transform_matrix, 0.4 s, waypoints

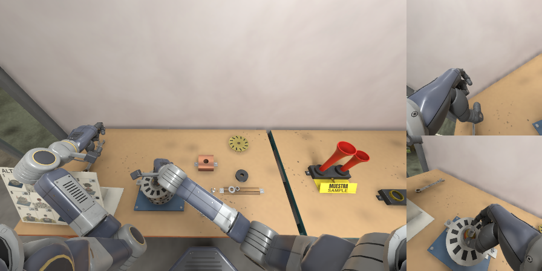R 418 206 171, -7 39 -92, 99 16 -1, 23, tips 15 20 124, 15 71 126, 6 43 67, -10 42 60, -22 40 54. L 493 388 314, 40 0 -92, -92 1 -40, 29, tips 16 -16 107, 16 -78 107, 7 -43 74, -10 -40 66, -22 -39 60. Base. Head 0 50. Camera 110 2 810, 64 0 -77, 0 -100 0
right matrix: -0.145 0.987 -0.071 0.418 0.906 0.162 0.392 0.206 0.398 -0.007 -0.917 0.171; gripper: 0.023; thumb: 0.015 0.020 0.124; index: 0.015 0.071 0.126; middle: 0.006 0.043 0.067; ring: -0.010 0.042 0.060; little: -0.022 0.040 0.054
left matrix: -0.012 -0.919 0.395 0.493 -1.000 0.011 -0.004 0.388 -0.001 -0.395 -0.919 0.314; gripper: 0.029; thumb: 0.016 -0.016 0.107; index: 0.016 -0.078 0.107; middle: 0.007 -0.043 0.074; ring: -0.010 -0.040 0.066; little: -0.022 -0.039 0.060
base: 0.000 0.000 0.000
head: 0.001 0.872

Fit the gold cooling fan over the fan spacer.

right matrix: -0.145 0.987 -0.072 0.418 0.906 0.162 0.391 0.206 0.397 -0.009 -0.918 0.210; gripper: 0.026; thumb: 0.015 0.019 0.124; index: 0.015 0.075 0.125; middle: 0.006 0.043 0.074; ring: -0.010 0.040 0.065; little: -0.021 0.039 0.058
left matrix: -0.012 -0.919 0.395 0.493 -1.000 0.011 -0.003 0.388 -0.002 -0.395 -0.919 0.314; thumb: 0.016 -0.016 0.106; ring: -0.010 -0.041 0.065; little: -0.021 -0.039 0.060
